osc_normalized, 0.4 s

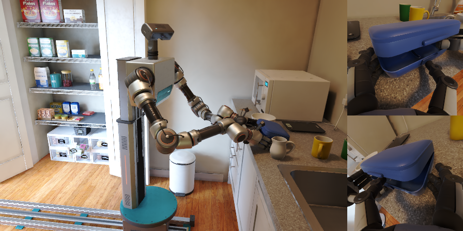R 747 -109 961, 60 74 -29, 65 -67 -37, 93, tips 0 -53 146, 23 73 146, 0 58 145, -23 58 145. L 711 11 941, 90 -29 -32, -31 -95 -2, 101, tips 0 56 145, 23 -73 146, 0 -63 145, -23 -55 146. Base. Camera 667 -1428 1493, -30 90 -32, 95 32 1

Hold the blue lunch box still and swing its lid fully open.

[0.039, -0.094, 0.033, -0.042, -0.035, 0.002, -0.41, 0.000, 0.016, 0.002, 0.000, -0.013, 0.006, 0.000, -0.005, 0.000, 0.000, -0.011, 0.000, -0.028, 0.101, 0.029, 0.000, 0.000, 0.000, -0.55, 0.000, 0.010, 0.004, 0.000, 0.007, 0.009, 0.000, -0.003, 0.005, 0.000, 0.003, 0.003, 0.000, 0.000, 0.000]
